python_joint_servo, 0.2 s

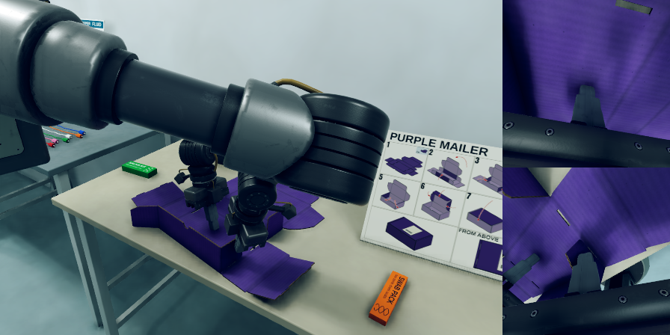R joints 71 50 -105 109 -47 -14 -19, 439 -252 59, 8 31 -95, -35 -88 -32, 0. L joints 66 -8 -101 63 -58 -13 70, 477 -101 17, 2 -24 -97, 100 6 1, 0. Torso joints 838. Base. Camera 39 -705 567, 61 65 -45, 73 -68 2
right.servo_j([1.234, 0.869, -1.834, 1.897, -0.815, -0.242, -0.324])
right.gripper.move(0.000)
left.servo_j([1.156, -0.135, -1.771, 1.099, -1.014, -0.233, 1.225])
left.gripper.move(0.000)
torso.move(0.838)
base.move(0.000, 0.000, 0.000)

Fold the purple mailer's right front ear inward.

right.servo_j([1.234, 0.799, -1.842, 1.864, -0.836, -0.219, -0.386])
left.servo_j([1.143, -0.144, -1.779, 1.072, -1.001, -0.222, 1.209])
torso.move(0.837)
